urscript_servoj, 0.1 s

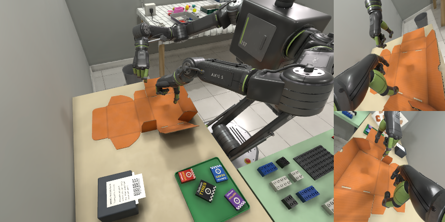R joints 55 33 -40 82 83 -78 -40, 547 -136 901, 3 10 -99, 30 95 10, 26, tips 16 19 106, 16 75 107, 6 44 74, -10 40 66, -21 39 60. L joints 99 34 -108 104 78 -38 20, 495 26 912, 7 0 -100, -54 84 -4, 47, tips 15 -4 124, 15 -89 124, 6 -44 75, -10 -40 66, -21 -39 60. Torso joints 381. Base. Camera 683 554 1415, -23 -65 -73, -94 33 1
servoj([0.9557, 0.5797, -0.7033, 1.4374, 1.4567, -1.3555, -0.7065]) # right
rq_move(186) # right
set_thumb([0.016, 0.019, 0.106]) # right
set_index([0.016, 0.075, 0.107]) # right
set_middle([0.006, 0.044, 0.074]) # right
set_ring([-0.010, 0.040, 0.066]) # right
set_little([-0.021, 0.039, 0.060]) # right
servoj([1.7308, 0.5900, -1.8870, 1.8181, 1.3579, -0.6701, 0.3488]) # left
rq_move(129) # left
set_thumb([0.015, -0.004, 0.124]) # left
set_index([0.015, -0.089, 0.124]) # left
set_middle([0.006, -0.044, 0.075]) # left
set_ring([-0.010, -0.040, 0.066]) # left
set_little([-0.021, -0.039, 0.060]) # left
set_torso([0.381])
set_base([0.000, 0.000, 0.0000])

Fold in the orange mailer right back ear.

servoj([0.9499, 0.5903, -0.6827, 1.3569, 1.4838, -1.3505, -0.7988]) # right
set_thumb([0.016, 0.018, 0.106]) # right
set_index([0.016, 0.075, 0.108]) # right
set_middle([0.006, 0.043, 0.074]) # right
set_little([-0.021, 0.039, 0.059]) # right
servoj([1.6394, 0.5005, -1.9227, 1.8037, 1.0531, -0.7258, 0.6794]) # left
